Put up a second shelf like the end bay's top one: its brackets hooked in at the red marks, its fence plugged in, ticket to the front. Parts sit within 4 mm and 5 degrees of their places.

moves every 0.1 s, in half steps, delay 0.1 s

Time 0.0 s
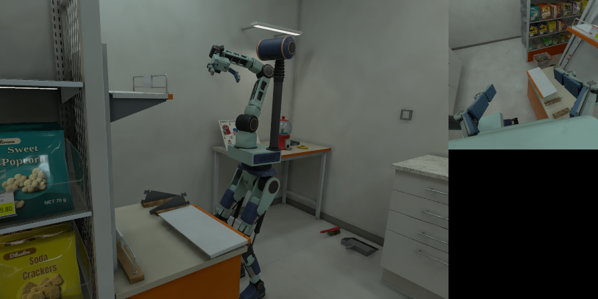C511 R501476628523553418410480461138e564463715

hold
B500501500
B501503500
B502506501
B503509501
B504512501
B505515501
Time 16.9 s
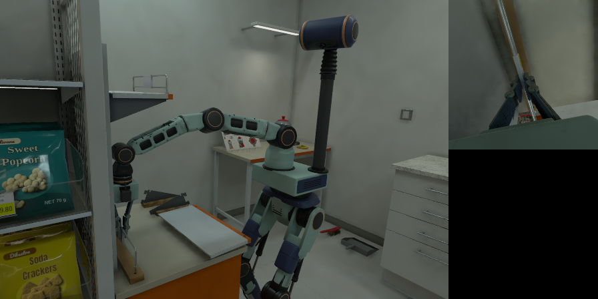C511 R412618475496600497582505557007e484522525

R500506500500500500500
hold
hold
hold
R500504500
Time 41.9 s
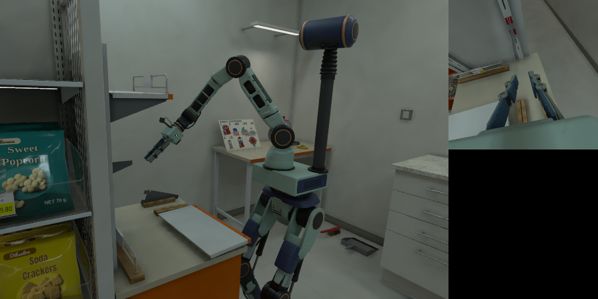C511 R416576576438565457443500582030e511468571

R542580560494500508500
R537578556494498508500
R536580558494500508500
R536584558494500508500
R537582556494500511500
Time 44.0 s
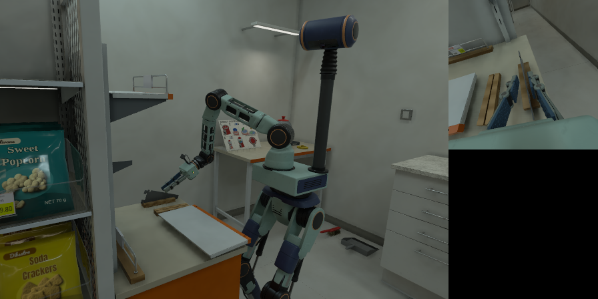C511 R424620598429550450443501582025e488506600

R467520480
R467522477500502500497
R472520481
R478516486
R489508491
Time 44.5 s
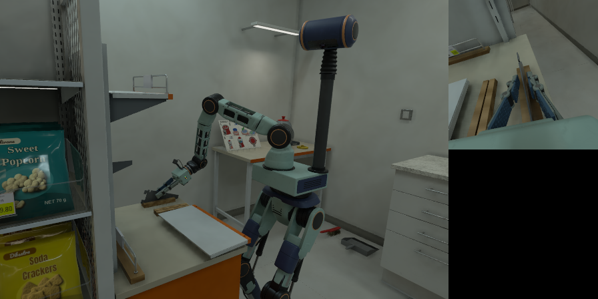C511 R416625593429549451444501583022e485511597

R495502496
hold
R500500500500500500478
hold
hold
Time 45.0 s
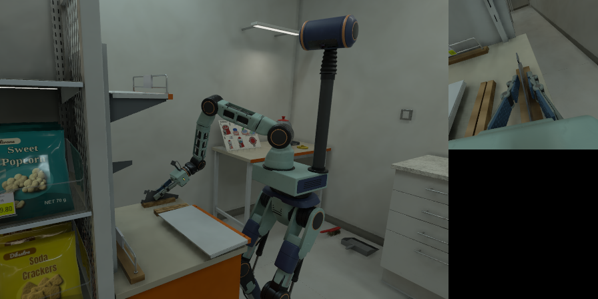C511 R415626592428550451444501583017e485511597

hold
hold
hold
hold
hold
R500480500
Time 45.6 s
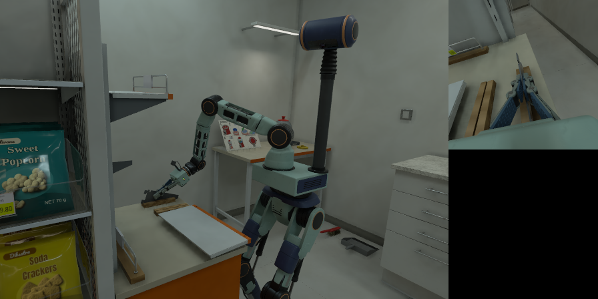C511 R415626592428550451444501583002e485511597

R500458500
R502446494
R506448482
R510454455502500497500
R513462427504500495500
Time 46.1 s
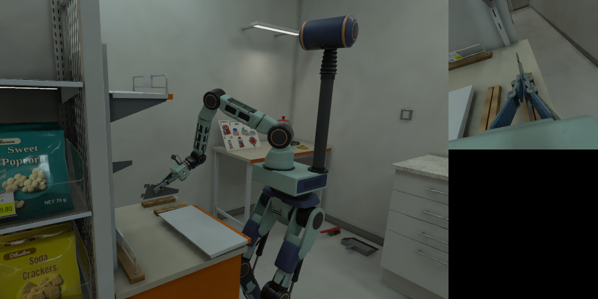C511 R416616590428550451444501583002e488502594

R517466409505498494500
R519468406505498494500
R520466405505498494500e522446431
R520464402505500494500
R520464402503500492500
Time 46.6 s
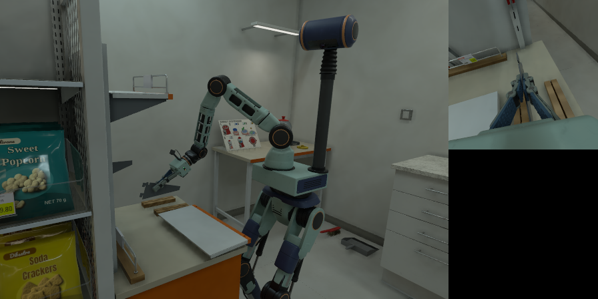C511 R421606565432557454444500583002e495483575

R519466403503498492500
R519466406505498494500
R520466405505498494500
R520464402503500492500
R518464405503500492500
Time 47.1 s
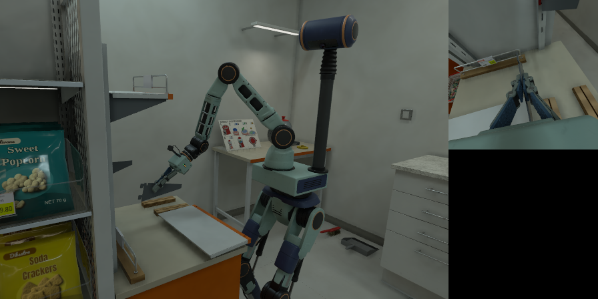C511 R426597538436563456444500583002e506471560

R520466405505498494500
R520466405505498494500
R519464403505500494500
R519464403505500494500
R520464402505500494500
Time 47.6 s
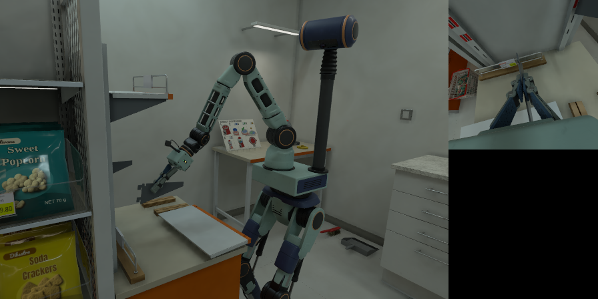C511 R431589514440569459443500582002e517465551

R519464406505500494500
R519464403503500492500
R519464403502500494500
R516466407504498495500
R513468411504498495500
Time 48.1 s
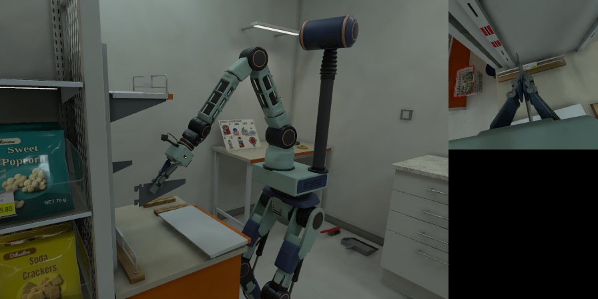C511 R437578485445575462444500583002e527462541

R493476427502500497500e488510486
R474486442e468518493
R462494461e462520496
R467498474498500499500e468518496
R483498487e481510498
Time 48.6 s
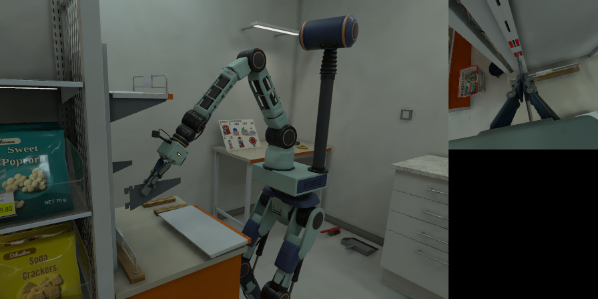C511 R434574469447577464443500582002e522465539

Re496504499
hold
hold
R500498500
hold
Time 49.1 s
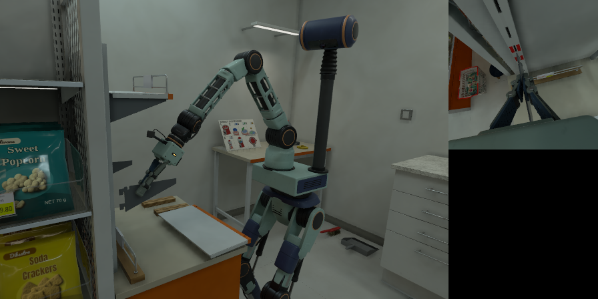C511 R431574468448577463443501582002e520466538

hold
R495498496
R490496490
R487496487
R487498490
R488498493
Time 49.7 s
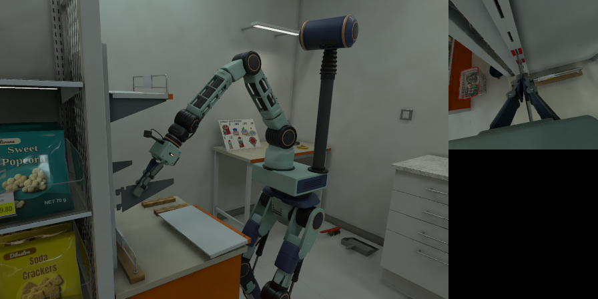C511 R429574465448577464443500582002e518468538

R489498494
R489498491
R490498493
R495500496
hold
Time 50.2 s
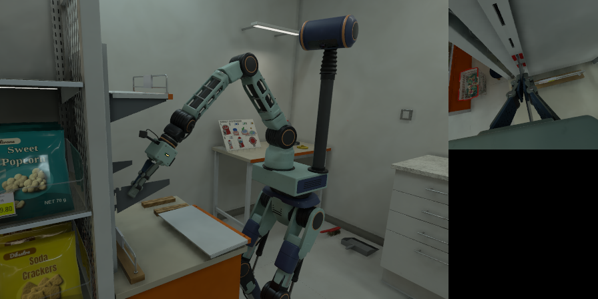C511 R426574464448577463443501582002e515469538

hold
R495498496
R489498491
R488502493
R492508497
R498510499499500502500
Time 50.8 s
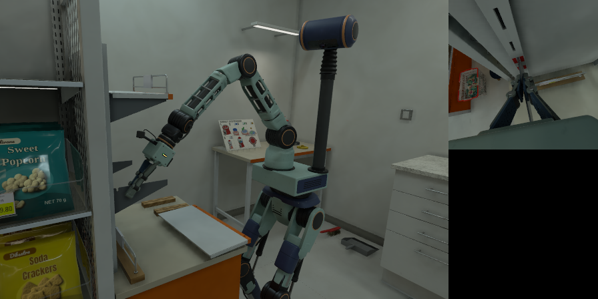C511 R424574462448577464443500582002e514470537

R500512500
R500512500
R502508501
R505504504
R508500506
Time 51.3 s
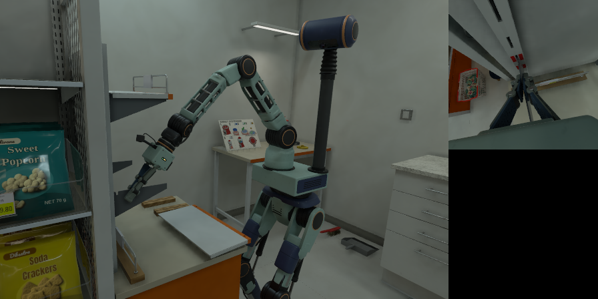C511 R424577462447577463443501582002e514471535

hold
hold
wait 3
R505498504
R500498500501500498516
hold
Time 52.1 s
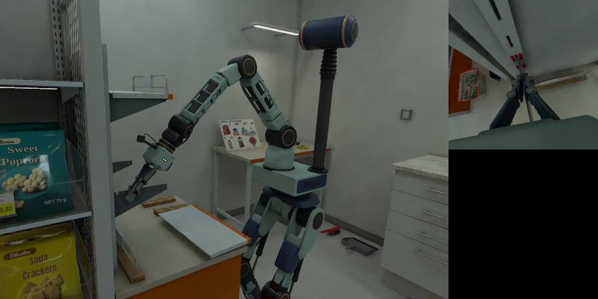C511 R424577462447576463443501582002e514471535

hold
hold
hold
hold
R508484506
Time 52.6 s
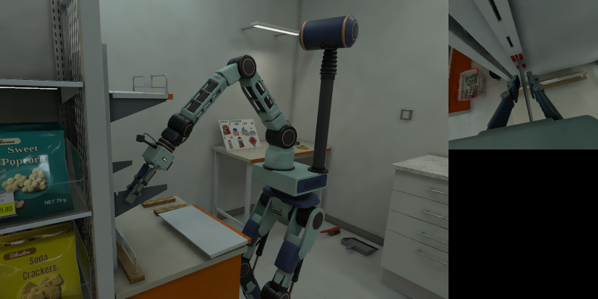C511 R424577462448577463443501582022e513471536

R519466512500500500503
R525454517
R527454518500500500505
R524450518
R522446514
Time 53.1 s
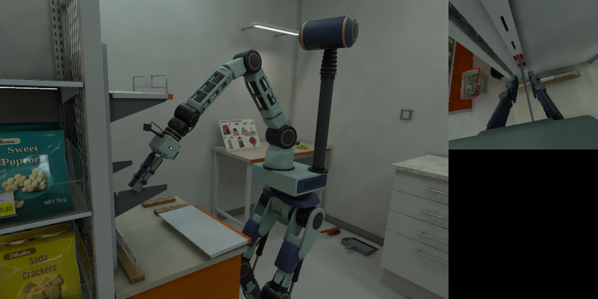C511 R430565467447576463443500582028e521464543

R517452511
R512464507
R505482504
R500494500500500500503
hold
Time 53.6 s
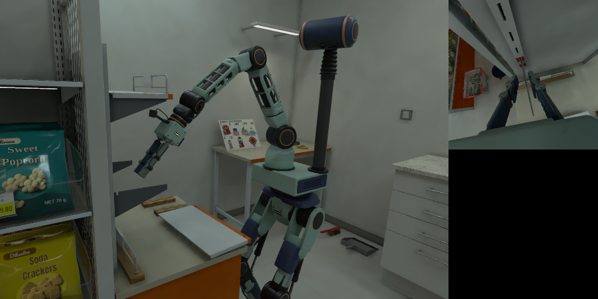C511 R433557469447577463443500582030e525461548

R500500500
hold
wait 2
B499501500
B497505500
B495511500
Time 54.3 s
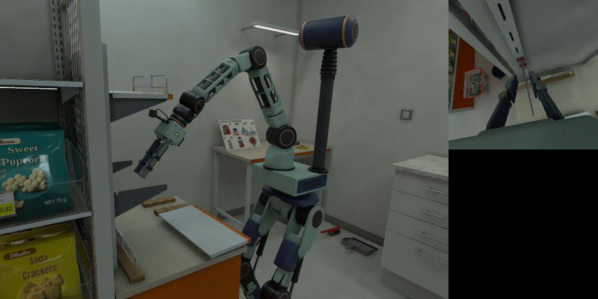C511 R434557468447577463443500582031e526461548

B492517500
B489522500
B487526500
B485530500
B484532500
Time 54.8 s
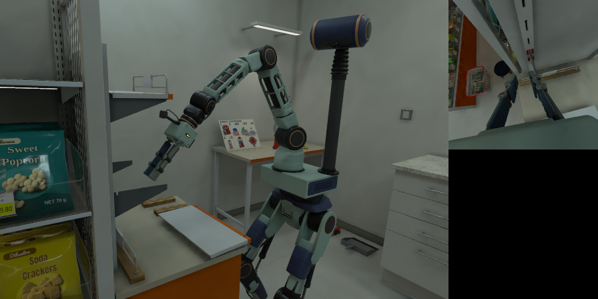C511 R446557461447577463443501582031e538461541

B483534500
B483535500
B482536500
B482535500
B484533500
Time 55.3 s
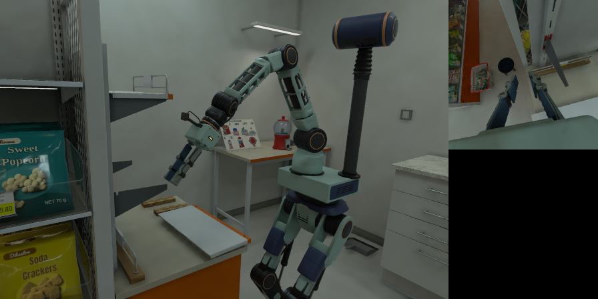C511 R465557451447576463443500582031e556461530

B485530500
B487527500
B489523500
B491518500
B493512500
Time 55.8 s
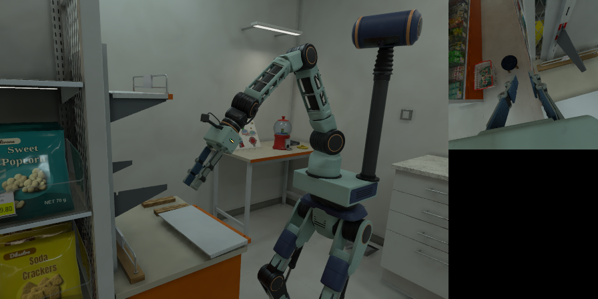C511 R478557443447576463443500582031e570461523

B496507500
hold
hold
hold
hold
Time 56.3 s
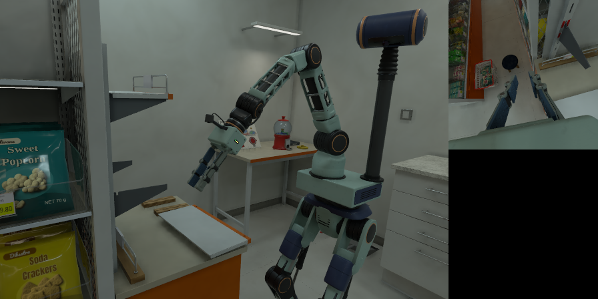C511 R480557443447577463443500582031e572461522

hold
R504514521494502495500
R511528544486504492500e488498549
R517542566479506489500e481500574
R523554578474506485500
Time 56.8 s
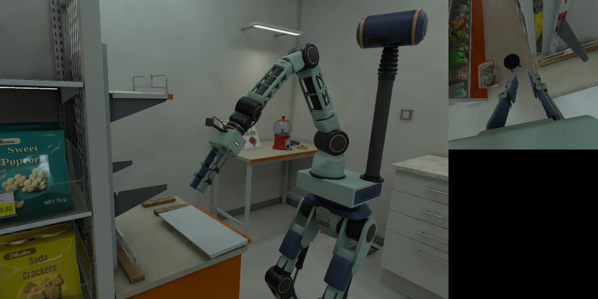C511 R482563451450576458446511584031e570461531

R524558584472506484500
R523554585472508484500
R524554587472508484500
R524554587471506482500
R524556590469508481500
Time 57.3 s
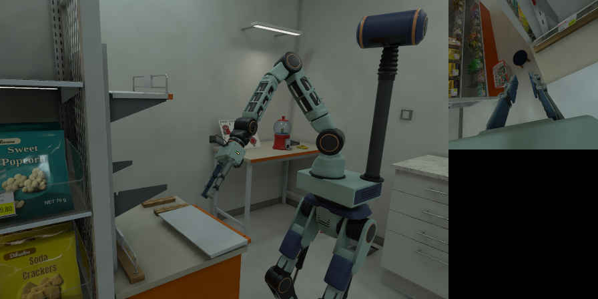C511 R488576472456570444455537581031e563466555

R522552590471508482500
R523552588473506482500
R521550587472506484500e535658674
R523550585472508484500e562680662
R523550585472508484500e588692635
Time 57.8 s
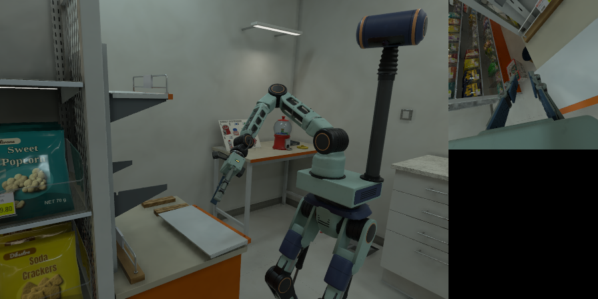C511 R494591499463558428470566569031e567507610

R523552588471508482500e608700606
R521550587471506482500
R521552587471508482500
R521554587471508482500
R519556587471508482500
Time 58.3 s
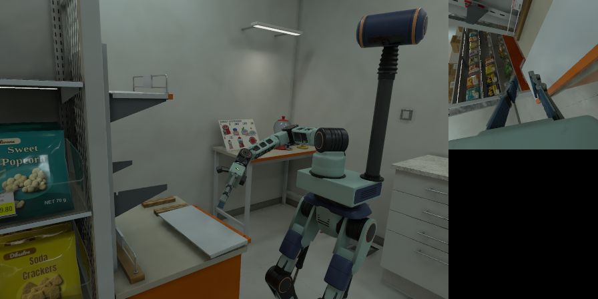C511 R500605524464543417486586550031e598556626

R517556586473506482500e568588487
R514560587473506482500e548568484
R511562587473508482500
R506562570475508483500
R499562550477506485500
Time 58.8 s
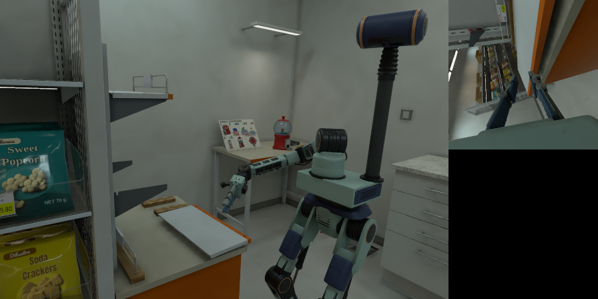C511 R503619545463527411501596529031e611574622

R491550515484504488500
R485526481
R488510473
hold
hold
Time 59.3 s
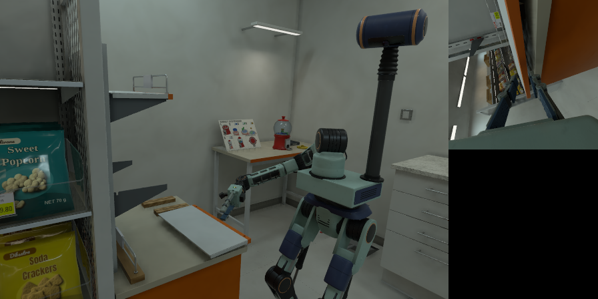C511 R501628546463521409508598519031e609583618

hold
R500500500500500500500
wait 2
R487506490500502500497
R477512480
R478512473
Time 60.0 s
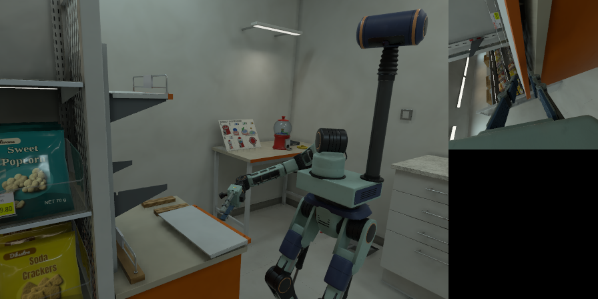C511 R499629545462521410508598519028e607584617

R482508471
R485506471
R488506470
R491506475497502500500e488506496
R492504481493502502497e485504496
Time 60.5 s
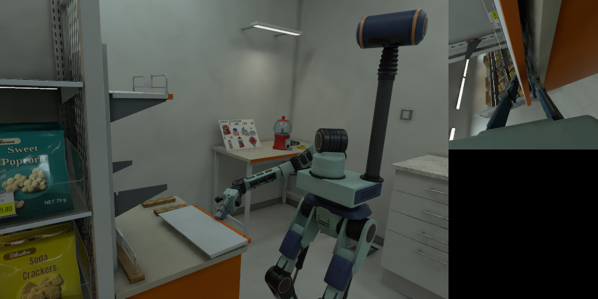C511 R495631537462520410508598519028e602587616

R496498489486500505500e485502496
R500496497481500505496e485502496
R500494500484500505500e487502497
R500492500489500504500e493500500
R500494500
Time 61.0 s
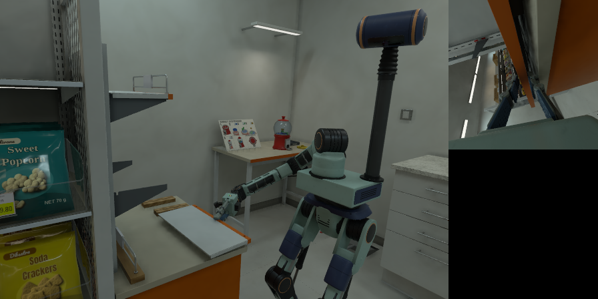C511 R494631535461507408504600506024e599587615

hold
hold
R500498500500500500476
hold
hold
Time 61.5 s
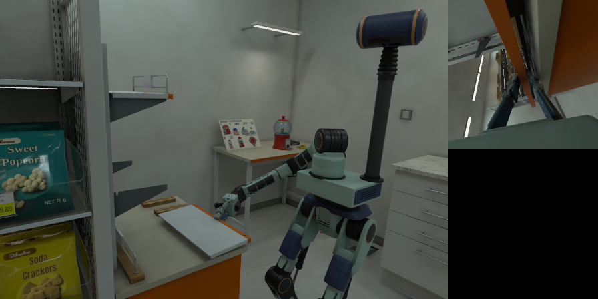C511 R494630535461506408504600505018e598587615

hold
hold
hold
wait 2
R500480500499500502500
R500462500498502503500
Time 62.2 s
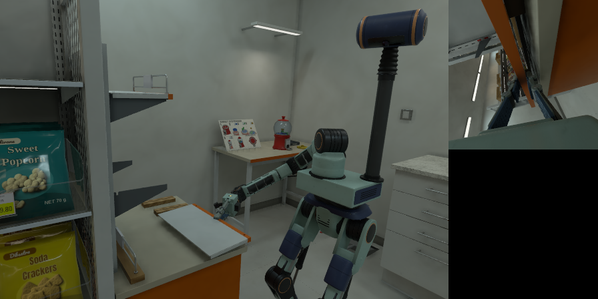C511 R494629535461506408504600505018e599587615

R497450500496502505500
R494446505494500508500
R485434509
R477424510e498488506
R473412515495502506500e500484507
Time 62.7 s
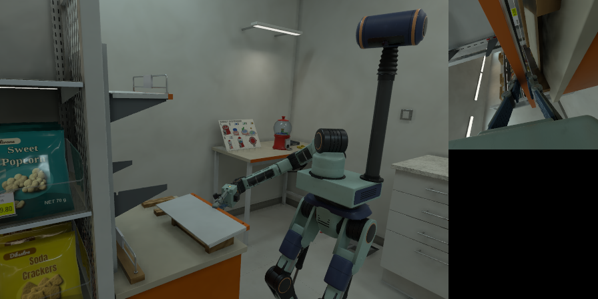C511 R492616536460505408503600504017e600582618

R474402518e498482509
R475396519495502506500e498478509
R478398516495502506500e495476509
R476398515e492480507
R473398515495502506500e488482506
